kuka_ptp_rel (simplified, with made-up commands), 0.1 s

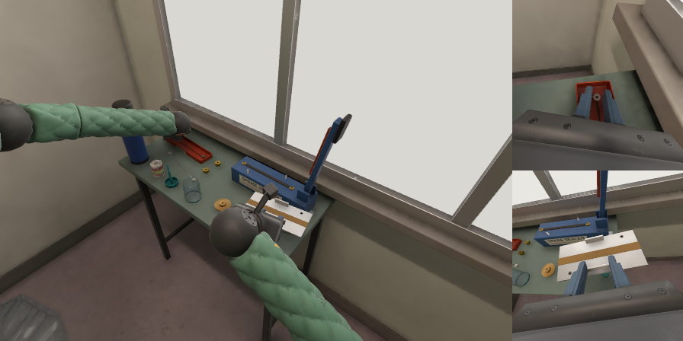R joints 25 24 -54 130 -12 -100 -119, 639 -35 868, 78 -11 -61, -13 -99 0, 39. L joints 71 39 -97 60 32 -61 -82, 1029 537 731, 48 57 -67, 77 -64 0, 19. Torso joints 679. Camera 198 -157 1408, 71 26 -65, 36 -93 1

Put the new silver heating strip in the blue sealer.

R: GRIP(0.1)
L: PTP_REL {A1 0.37, A2 0.35, A3 0.14, A4 0.68, A5 0.13, A6 -0.48, A7 -0.24}
L: GRIP(25.6)
